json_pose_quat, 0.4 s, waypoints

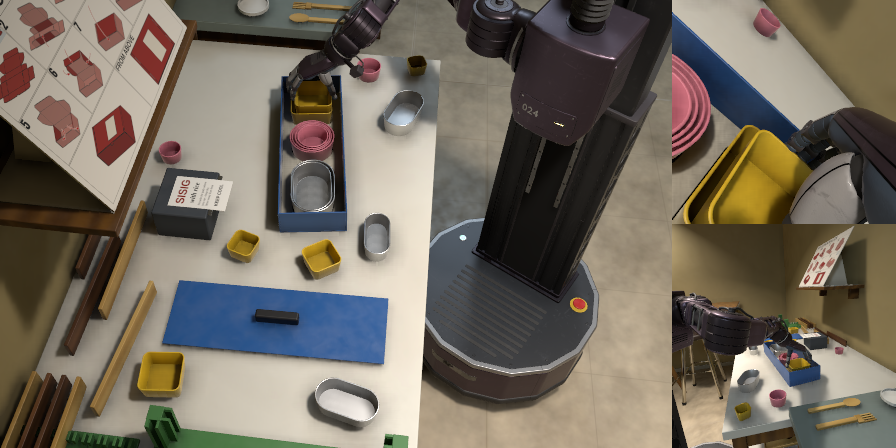R 230 -488 61, 1 -4 -100, 63 -78 4, 78, tips 12 -9 104, 17 82 105, 3 82 105, -11 83 102, -23 76 92. Base. Camera 1166 309 1196, -48 -37 -79, -62 79 0
{"arm": {"position": [0.230, -0.488, 0.061], "rotation": [0.022, 0.943, 0.332, 0.000], "gripper": 0.078, "thumb": [0.012, -0.009, 0.104], "index": [0.017, 0.082, 0.105], "middle": [0.003, 0.082, 0.105], "ring": [-0.011, 0.083, 0.102], "little": [-0.023, 0.076, 0.092]}, "base": [0.000, 0.000, 0.000]}

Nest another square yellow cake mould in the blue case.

{"arm": {"position": [0.235, -0.489, 0.061], "gripper": 0.063, "thumb": [0.011, 0.020, 0.107], "index": [0.017, 0.065, 0.107], "middle": [0.003, 0.072, 0.105], "ring": [-0.010, 0.078, 0.103], "little": [-0.024, 0.077, 0.091]}, "base": [0.000, -0.001, 0.001]}
